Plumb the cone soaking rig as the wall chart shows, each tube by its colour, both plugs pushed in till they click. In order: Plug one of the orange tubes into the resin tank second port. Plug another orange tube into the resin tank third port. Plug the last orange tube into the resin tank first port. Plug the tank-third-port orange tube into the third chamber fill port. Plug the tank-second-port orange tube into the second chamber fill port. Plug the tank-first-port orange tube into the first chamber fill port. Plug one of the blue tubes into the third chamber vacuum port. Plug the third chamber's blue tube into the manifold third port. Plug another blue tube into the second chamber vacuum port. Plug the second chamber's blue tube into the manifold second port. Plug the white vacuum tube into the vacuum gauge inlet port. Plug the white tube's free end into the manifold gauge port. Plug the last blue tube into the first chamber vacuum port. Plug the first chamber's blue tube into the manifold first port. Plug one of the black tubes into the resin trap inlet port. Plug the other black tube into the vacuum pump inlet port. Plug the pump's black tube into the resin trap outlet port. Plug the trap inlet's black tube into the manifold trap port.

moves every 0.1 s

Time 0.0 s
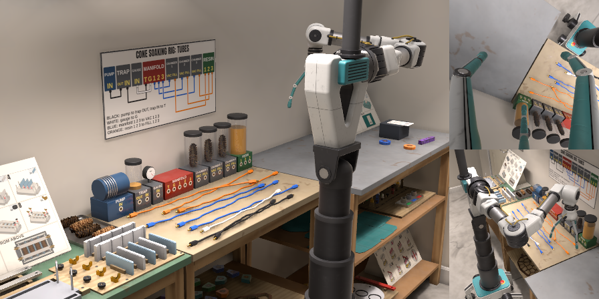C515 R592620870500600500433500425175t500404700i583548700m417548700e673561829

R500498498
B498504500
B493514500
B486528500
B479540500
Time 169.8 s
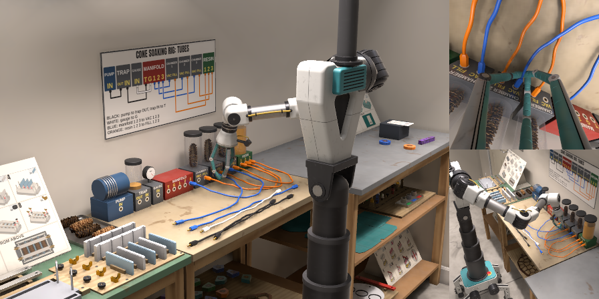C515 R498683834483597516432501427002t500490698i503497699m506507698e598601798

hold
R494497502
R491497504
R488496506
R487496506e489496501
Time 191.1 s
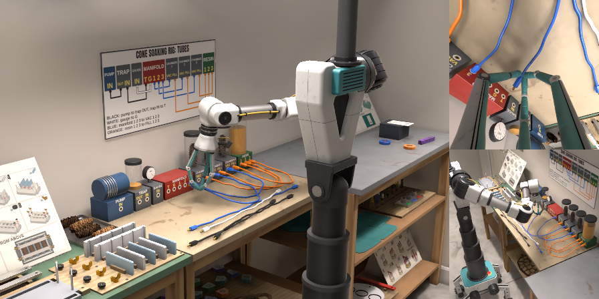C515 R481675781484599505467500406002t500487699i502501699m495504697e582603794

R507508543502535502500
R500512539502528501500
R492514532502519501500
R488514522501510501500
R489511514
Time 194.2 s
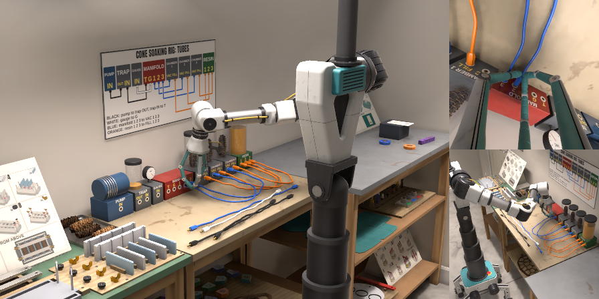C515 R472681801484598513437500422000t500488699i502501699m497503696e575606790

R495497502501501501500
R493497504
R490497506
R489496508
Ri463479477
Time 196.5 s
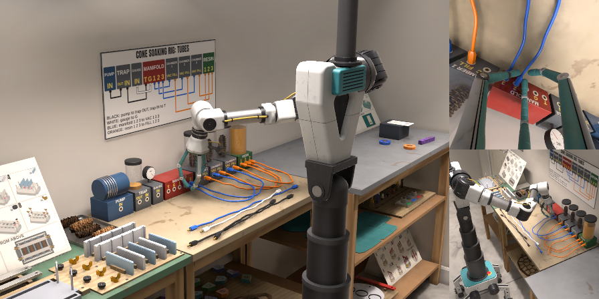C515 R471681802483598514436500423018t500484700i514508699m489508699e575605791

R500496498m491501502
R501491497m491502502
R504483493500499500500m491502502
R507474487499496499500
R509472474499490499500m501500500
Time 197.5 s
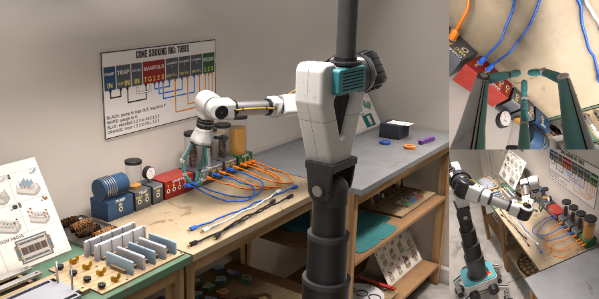C515 R476669777482598506474501403019t500485700i514508699m486508700e578601794

R508499441499468497500
R507500441499468497500
R506500441499468497500
R507501441500469496500
R507501442500469497500
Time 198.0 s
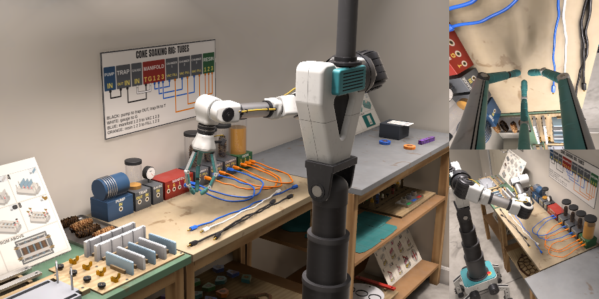C515 R480669751486599498521501402019t500485700i514508699m486508700e574602792

R507501441500469497500
R506501441501468497500
R506501441501468497500
R506501443501470498500
R506501448501473498500
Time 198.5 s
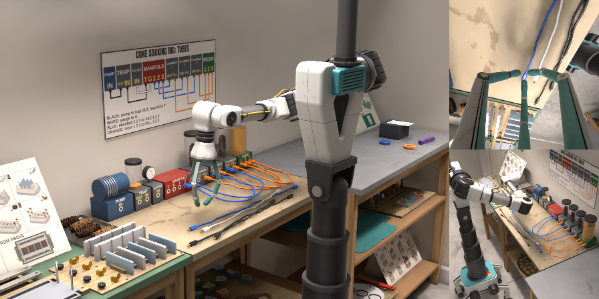C515 R483670726492599494563500422019t500485700i514508699m486508700e563602786

R505500456501477498500
R504500467501482499500
R503500477501488499500
R502500485500493500500
R501499491500496500500
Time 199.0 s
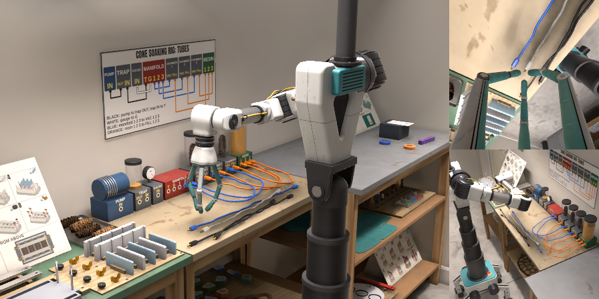C515 R484671715495600494578500438019t500485700i514508699m486508700e555602781

R501499494
hold
hold
hold
R506508503500499500500
R511518507
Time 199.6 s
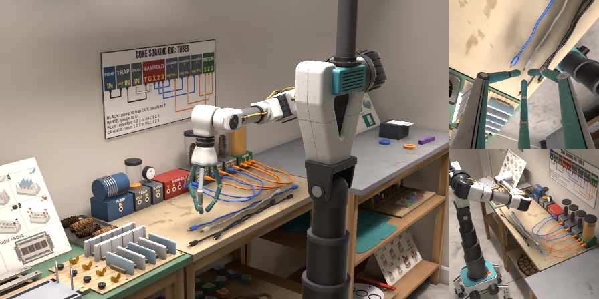C515 R485671714495600494579500439019t500485700i514508699m486508700e555602781

R517530510500499499500
R517535510500499500500
R513533507500499500500
R508526503
R503517500
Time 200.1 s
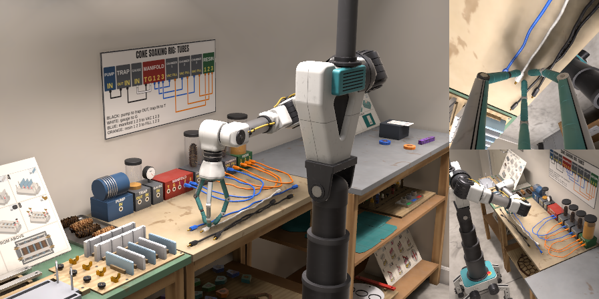C515 R491684718495600493580500440019t500485700i514508699m486508700e563608783

R501511499
R499505499
hold
hold
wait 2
R501500499t500505500i496498501m505497500
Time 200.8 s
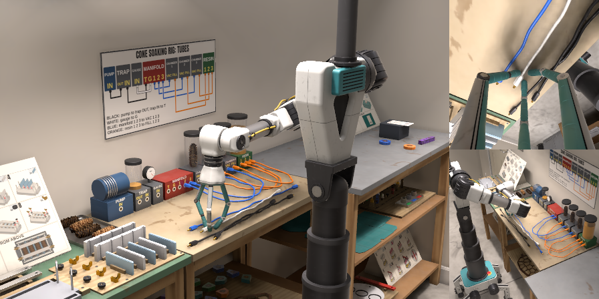C515 R491688718495600493580500440019t500484700i514508699m486508700e563609782

R501501500
Rt500501499i496498500m505497499
R501502500t500499499i495497500m501499499
Ri495497500
R500502499i496497500
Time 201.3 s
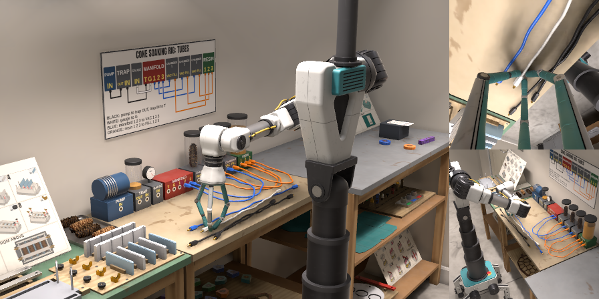C515 R491688718495600493580500440012t500485699i507505699m489508700e564609783

Ri496497500
Ri496497500
R500501499
R500500499i496497500
R500497499
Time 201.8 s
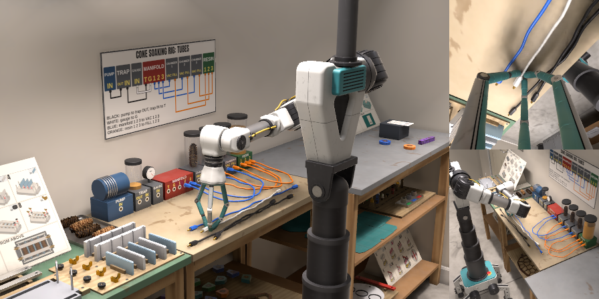C515 R491688719495600493580500440010t500485699i504503699m489507700e564609783

R500492499t500500501i496497500
R498480502500502500500i495497500
R495468508500505500500t500511496i486492493m513492494
R487464523499513501500t500524490i473484484m528483487
R480467536498522502500t500532486i463479476m536479480
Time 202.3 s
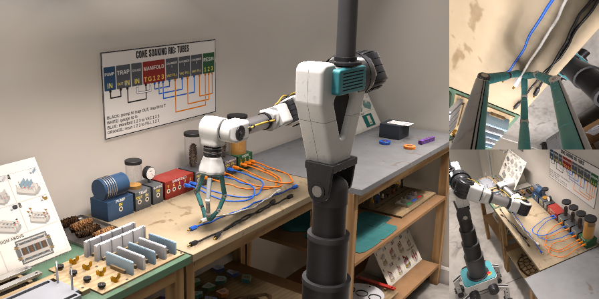C515 R490679721495600493577500436002t500486699i501501699m495504697e564605785

R475476543498530502500t500524491i471484484m524485488
R475484542498534502500t500517494i479488489m516490493
R477492538499537502500t500518493i478487488
R479496533500537503500i477487488m517490492
R481499530500538503500t500519493i476487487m518489491e503503500
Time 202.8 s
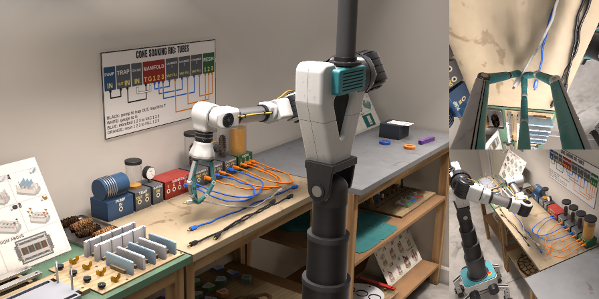C515 R479673739488599495536499407001t500487699i502501700m496503697e567604788

R482500528500538502500t500520493i475486487m519489491
R482501526500538502500t500520492i475486486m520488490
R483503525501538502500t500521492i474485485
R483504525502538503500i473485485m521487490
R482505525502537503500t500522491m521487489
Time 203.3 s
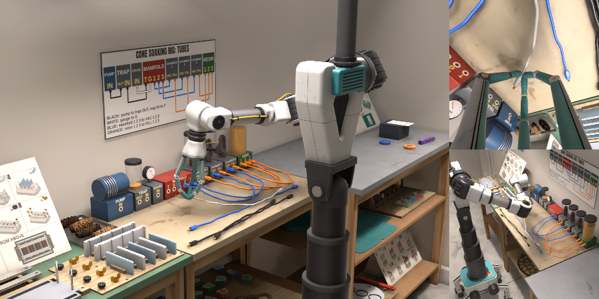C515 R471674752485599503480500402001t500487699i502501700m496503697e566606786

R477508528502537502500t500523491i472484484m522487489
R473511531501535502500i471484484m523486489
R470515531501526502500t500524491i470484483m523486488
R471517527501515501500t500524490i469483482m524486487
R477515520501507501500t500526489i467482480m526484486
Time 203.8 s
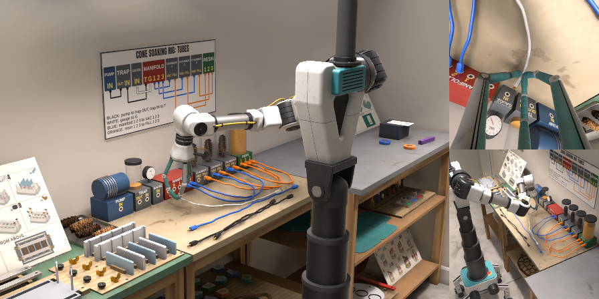C515 R461678765486598511441500420001t500487699i502500700m497503697e559609779

R484510513t500529488i464480478m529483484
R491506506t500530487i462479476m530482483
R495502503
R498500500
hold
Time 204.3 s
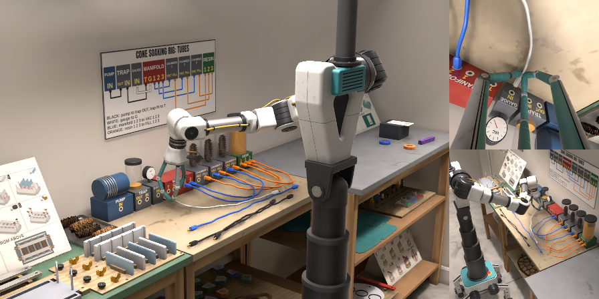C515 R455682770485598512438500422000t500487699i502500700m497502696e556609777

hold
hold
R496500500
R492500502
R491499503
R493499503
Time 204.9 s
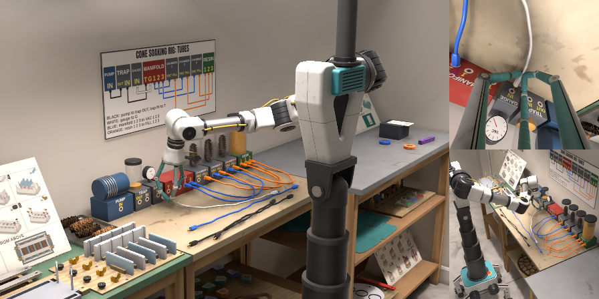C515 R453683771485598512438500422000t500487699i502500700m497502696e554609776

R495499503
R496499502
R496498502
R496498501
R497497500501501501500
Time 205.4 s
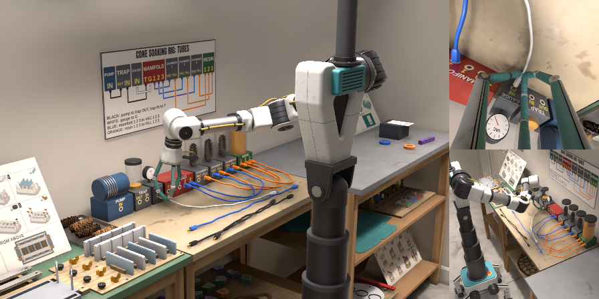C515 R451683772485598512438500422000t500487699i502500700m497502696e553608775

R498495500502502502500
R498494500502502502500
R498494500502502502500t500527488i465481479m527484485
R497496501t500522492i471485484m520487490
R496497502t500517494i478488489m514491494
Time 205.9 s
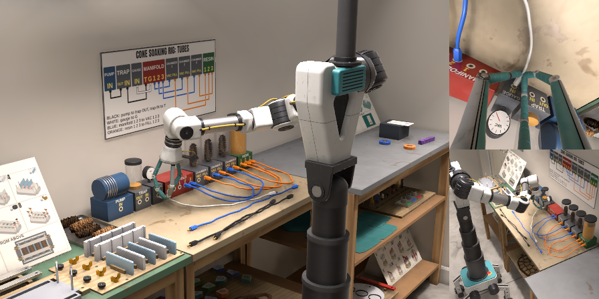C515 R450682772484598514436500423000t500487699i503500700m497503697e553608776

Rt500511496i484492492m508495497
Rt500507498i489495495m503498499
Rm503497499
hold
hold
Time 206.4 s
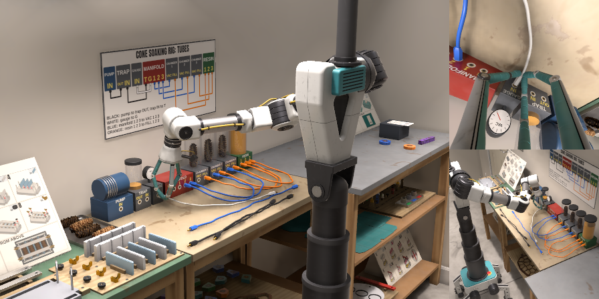C515 R450681773484598514436500424003t500486699i503501700m495504698e552608775

R498497501500499500500
R498496501500498500500
R496496503
R493497505
R491497507
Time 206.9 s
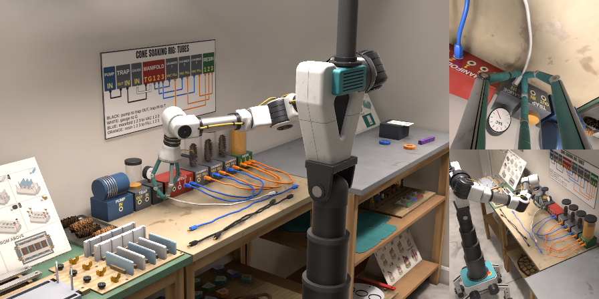C515 R449681773484598513437500422003t500486699i504501700m496504698e552607775

R490497508
R491497507
hold
R498499500
R502499497
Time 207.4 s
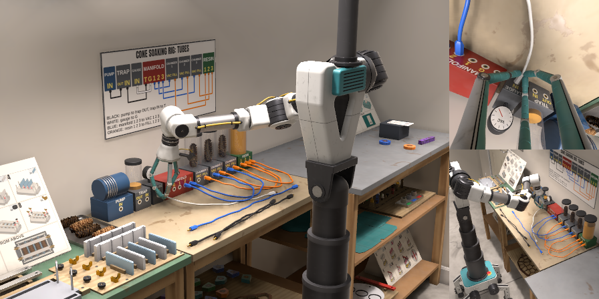C515 R448681774484598513437500423004t500486699i506501701m497505698e550606774

R503500496
R503500496
R503500496i487494495
hold
hold
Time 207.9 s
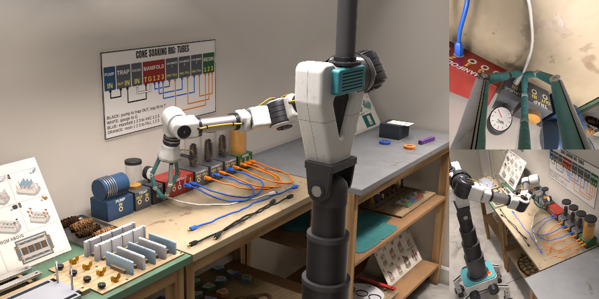C515 R448681774483598514437500422003t500486699i504501701m496504698e552607775

hold
Rt500507498i490495495m503497498
Rt500503499i498500497m498500500
Rt500499500i506505498m493503501
Rt500498500i509506499m491504502
Rt500498501i510505501
Rt500498500i505503501
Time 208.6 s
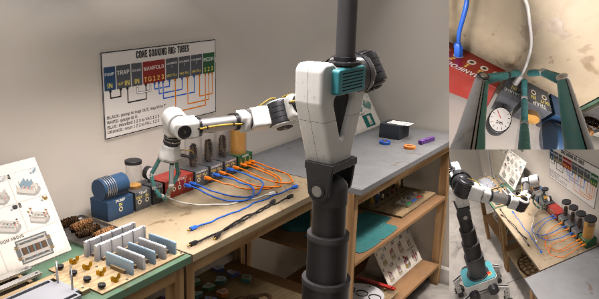C515 R449681773483598514437500422017t500484700i513508699m489507699e552607775

Rt500499500i501501500m496501501
R500498499m496501501
R500495499t500501500
R502491498m495501501
R506483498500502499500
R514475497500505499500
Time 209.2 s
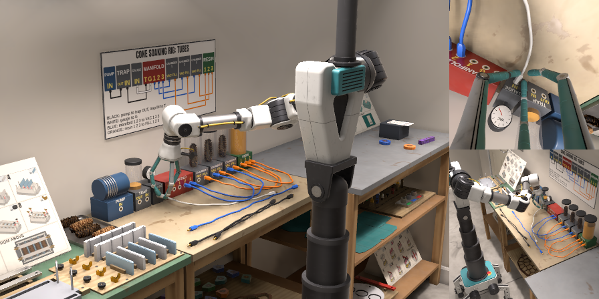C515 R449679773483598514437500423020t500484699i513508699m484508700e552607776

R524472501499511499500m501500499e515493515
R537475508499519499500m502499499
R546481516498526498500
R551488520498530498500
R551493521498532498500m501500500
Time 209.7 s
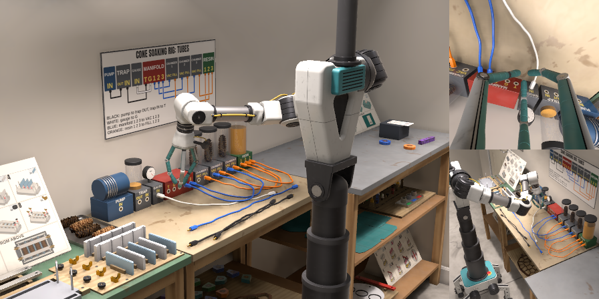C515 R465669778489598516417500444019t500484699i513508699m486508699e563607783

R551497522498532498500
R551499522498532499500
R552500522498532499500
R552500522498532499500
R552500522498532499500
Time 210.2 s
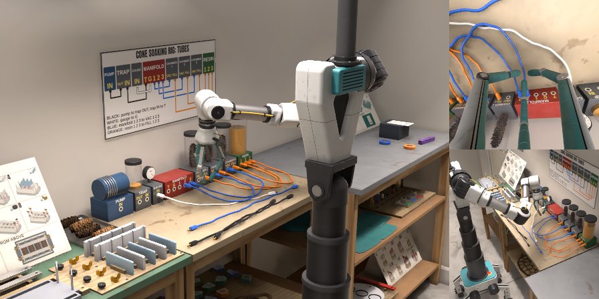C515 R488669788497599516401499489019t500484699i513508699m486508699e580611788

R552501523498532499500e542496514
R552501523498531500500e545489517
R552500524498531500500e546489515
R553500523497532500500e547494509
R553500522497532500500e548497505
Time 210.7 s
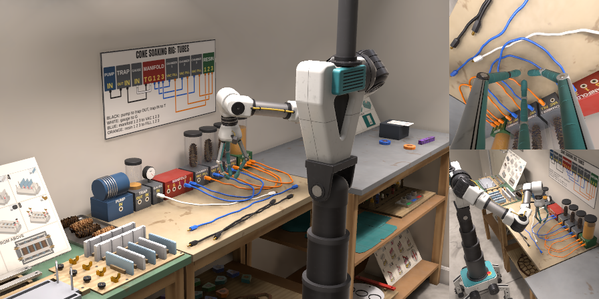C515 R509670798503599512405499531019t500484699i513508699m486508699e599609794

R553500523498532501500e549495504
R550501522498530501500
R546500520499528501500
R538500516499523501500
R530499512499518500500
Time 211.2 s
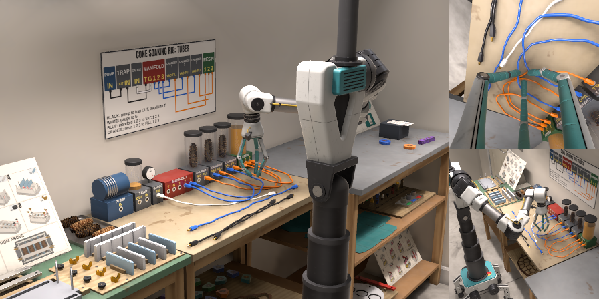C515 R532671808506600506431499572019t500484699i513508699m486508699e619607795

R521499508499512500500
R513499504500507500500
R507499502500504500500
hold
R501499499500501500500
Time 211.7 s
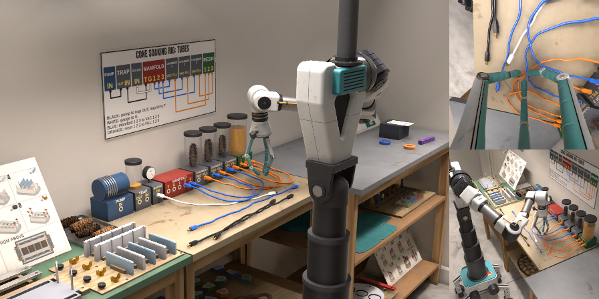C515 R538671811506600505440500580019t500484699i513508699m486508699e624606795

hold
hold
R503506489
R505515480500501500500
R508525471500502500500
